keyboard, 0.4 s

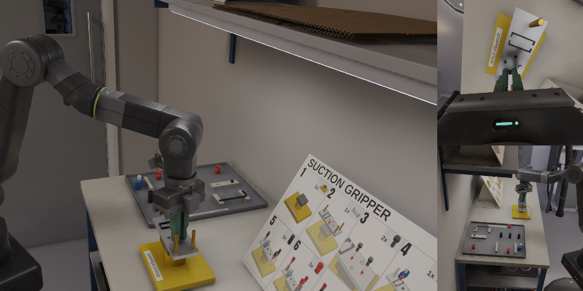R -56 545 796, 1 100 -1, 66 0 75, 9. Base. Camera 644, 2 38 92, 100 -6 0

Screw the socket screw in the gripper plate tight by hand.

> e48 x9
